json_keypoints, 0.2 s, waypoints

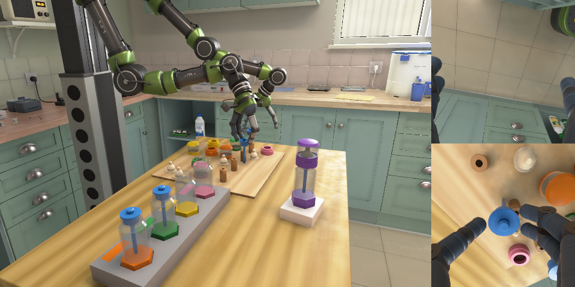R 596 -191 960, 0 0 -100, -75 66 0, 37, tips 0 -28 145, 12 26 147, -12 27 146. L 601 221 895, 0 0 -100, -100 0 0, 126, tips 0 75 145, 12 -74 147, -12 -74 147. Base. Camera 748 -1087 1262, -26 91 -33, 96 26 -2
{"right": {"points": [596.0, -190.6, 1080.3, 617.2, -209.9, 960.3, 574.2, -172.0, 960.3], "thumb": [0.0, -27.8, 145.4], "index": [11.5, 26.4, 147.0], "middle": [-11.5, 27.0, 146.5]}, "left": {"points": [601.4, 220.7, 1015.1, 528.0, 220.8, 895.4, 674.1, 220.8, 894.9], "thumb": [0.0, 75.2, 145.4], "index": [11.5, -74.1, 146.5], "middle": [-11.5, -74.1, 146.5]}, "base": [0.0, 0.0, 0.000]}

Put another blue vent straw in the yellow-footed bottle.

{"right": {"points": [596.0, -191.3, 1079.2, 614.1, -207.6, 959.2, 577.7, -175.6, 959.2], "thumb": [0.0, -22.9, 145.4], "index": [11.5, 20.6, 147.0], "middle": [-11.5, 22.1, 146.5]}, "left": {"points": [601.4, 220.5, 1015.2, 527.9, 220.6, 895.5, 674.0, 220.6, 894.9]}, "base": [0.1, 0.0, 0.000]}
